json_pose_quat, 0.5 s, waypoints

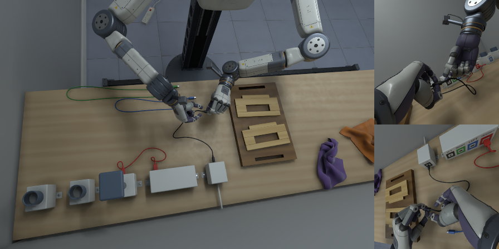R 547 -160 123, -20 87 -45, 75 -16 -65, 8, tips 15 30 124, 15 63 125, 7 44 74, -10 40 66, -22 39 59. L 557 -125 110, 61 -52 -61, -62 17 -76, 1, tips 18 -34 106, 19 -56 108, 7 -44 65, -10 -42 57, -22 -41 52. Base. Camera 826 -351 907, -28 16 -95, 13 98 13
{"right": {"position": [0.547, -0.160, 0.123], "rotation": [0.505, -0.750, -0.404, -0.139], "gripper": 0.008, "thumb": [0.015, 0.030, 0.124], "index": [0.015, 0.063, 0.125], "middle": [0.007, 0.044, 0.074], "ring": [-0.010, 0.040, 0.066], "little": [-0.022, 0.039, 0.059]}, "left": {"position": [0.557, -0.125, 0.110], "rotation": [0.128, -0.485, 0.754, -0.425], "gripper": 0.001, "thumb": [0.018, -0.034, 0.106], "index": [0.019, -0.056, 0.108], "middle": [0.007, -0.044, 0.065], "ring": [-0.010, -0.042, 0.057], "little": [-0.022, -0.041, 0.052]}, "base": [0.000, 0.000, 0.000]}

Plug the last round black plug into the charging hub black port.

{"right": {"position": [0.544, -0.149, 0.116], "rotation": [0.507, -0.747, -0.405, -0.144], "thumb": [0.015, 0.032, 0.124], "index": [0.015, 0.062, 0.125], "middle": [0.007, 0.043, 0.074], "ring": [-0.010, 0.041, 0.066], "little": [-0.021, 0.039, 0.059]}, "left": {"gripper": 0.000, "thumb": [0.019, -0.038, 0.105], "index": [0.020, -0.053, 0.107], "little": [-0.021, -0.042, 0.052]}}
